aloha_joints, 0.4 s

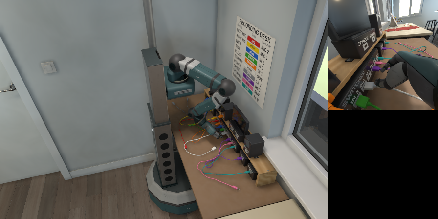R joints 52 95 131 -103 63, 276 -213 61, 75 -8 -66, -12 -99 -2, 14, tips 15 27 124, 15 67 125, 6 44 74. Torso joints 773. Base. Camera -246 -1338 1219, 11 79 -60, 97 -21 -9
[0.902, 1.663, 2.281, -1.805, 1.097, 0.14, 0.015, 0.027, 0.124, 0.015, 0.067, 0.125, 0.006, 0.044, 0.074, 0.773, 0.000, 0.000, 0.000]

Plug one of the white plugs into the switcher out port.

[0.852, 1.811, 2.190, -2.005, 1.015, 0.07, 0.016, 0.032, 0.124, 0.016, 0.060, 0.125, 0.006, 0.044, 0.074, 0.773, 0.000, 0.000, 0.000]
